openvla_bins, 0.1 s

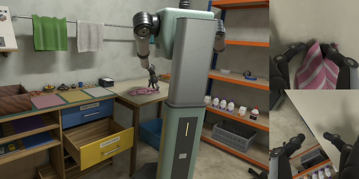R 424 -85 1752, -18 92 36, -27 -40 88, 40, tips 0 -29 145, 23 100 131, 0 28 147, -23 102 129. L 213 2 1787, 25 88 41, 42 28 -86, 37, tips 0 29 145, 23 -102 129, 0 -26 147, -23 -103 129. Base. Camera 1286, 6 -96 -29

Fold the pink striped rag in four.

128 128 128 128 128 128 80 128 128 128 128 128 128 128 128 128 128 128 128 128 128 128 128 128 128 50 128 125 127 128 131 131 128 133 126 128 130 130 128 128 128
